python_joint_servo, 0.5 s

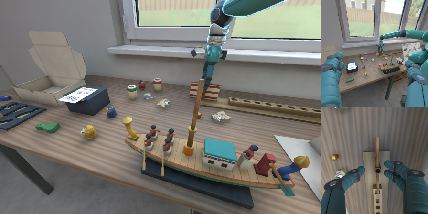R joints 85 55 -91 52 105 -71 48, 590 -382 91, 1 1 -100, 80 -60 0, 40, tips 0 -29 145, 12 28 146, -12 28 147. L joints 7 44 63 123 -52 90 -116, 279 354 432, 51 -86 -11, -86 -51 0, 126, tips 0 75 145, 12 -74 147, -12 -74 147. Torso joints 478. Base. Head -20 33. Camera 192 -30 292, 79 -29 -55, -34 -94 0
right.servo_j([1.481, 0.967, -1.590, 0.899, 1.836, -1.237, 0.838])
right.gripper.move(0.040)
right.move_thumb(0.000, -0.029, 0.145)
right.move_index(0.012, 0.028, 0.146)
right.move_middle(-0.012, 0.028, 0.147)
left.servo_j([0.128, 0.775, 1.098, 2.151, -0.902, 1.577, -2.024])
left.gripper.move(0.126)
left.move_thumb(0.000, 0.075, 0.145)
left.move_index(0.012, -0.074, 0.147)
left.move_middle(-0.012, -0.074, 0.147)
torso.move(0.478)
base.move(0.000, 0.000, 0.000)
head.move(-0.349, 0.577)

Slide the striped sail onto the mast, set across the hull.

right.servo_j([1.452, 0.938, -1.583, 0.851, 1.829, -1.214, 0.833])
left.servo_j([0.128, 0.774, 1.098, 2.150, -0.901, 1.577, -2.024])
